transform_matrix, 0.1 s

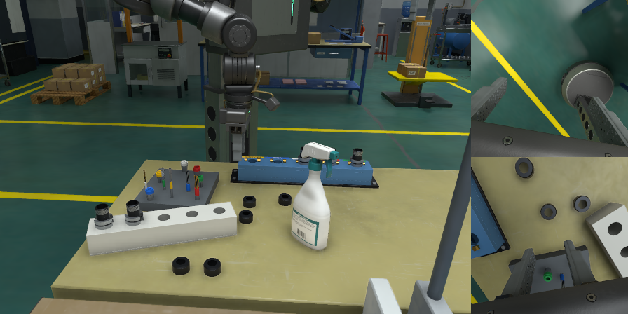R 442 -401 148, 0 0 -100, 69 -72 0, 40. L 375 509 442, 0 0 -100, 0 -100 0, 110. Base. Camera 1114 -932 503, -73 56 -39, 61 79 0
right matrix: 0.724 0.690 0.000 0.442 0.690 -0.724 0.004 -0.401 0.003 -0.003 -1.000 0.148; gripper: 0.040
left matrix: 1.000 0.000 0.000 0.375 0.000 -1.000 -0.001 0.509 0.000 0.001 -1.000 0.442; gripper: 0.110
base: 0.000 0.000 0.000

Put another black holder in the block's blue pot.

right matrix: 0.736 0.678 0.000 0.440 0.678 -0.736 0.004 -0.459 0.003 -0.003 -1.000 0.148
left matrix: 1.000 -0.001 0.000 0.375 -0.001 -1.000 -0.001 0.510 0.000 0.001 -1.000 0.441
